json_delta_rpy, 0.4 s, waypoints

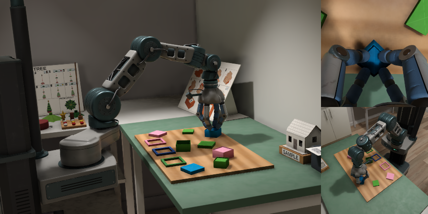R 656 86 61, 1 0 -100, 84 55 0, 30, tips 0 -25 157, 24 0 157, 0 25 158, -25 0 158. Base. Camera -341 -1416 535, 44 87 -21, 89 -46 -6

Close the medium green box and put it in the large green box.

{"arm": {"position": {"x": 0.1, "y": 0.1, "z": 2.9}, "grip": 0.21, "thumb": {"thumb_x": 0.0, "thumb_y": -2.0, "thumb_z": 0.1}, "index": {"index_x": 2.9, "index_y": 0.0, "index_z": 0.2}, "middle": {"middle_x": 0.0, "middle_y": 1.8, "middle_z": 0.4}, "ring": {"ring_x": -1.8, "ring_y": 0.0, "ring_z": -0.2}}, "base": {"forward": 0.1, "left": 0.0, "turn_left": 0.0}}
